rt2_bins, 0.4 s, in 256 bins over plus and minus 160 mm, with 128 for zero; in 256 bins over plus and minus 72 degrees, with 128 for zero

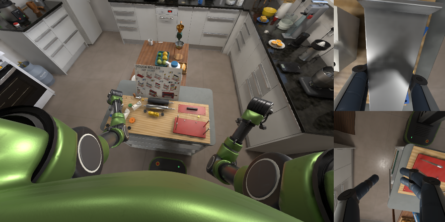R 428 -443 1163, 0 0 -100, -30 95 0, 46, tips 0 -32 145, 12 31 147, -12 31 147. L 533 512 936, 1 0 -100, 2 100 0, 3, tips 0 10 146, 12 -10 147, -12 -10 147. Base. Head 8 62. Camera 98 9 1825, 46 6 -88, 13 -99 0

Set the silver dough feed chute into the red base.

0 128 128 128 128 128 128 161 128 128 128 128 128 128 128 128 128 140 108 163 128 128 128 255 128 121 124 128 134 126 128 134 126 128 128 128 128 128
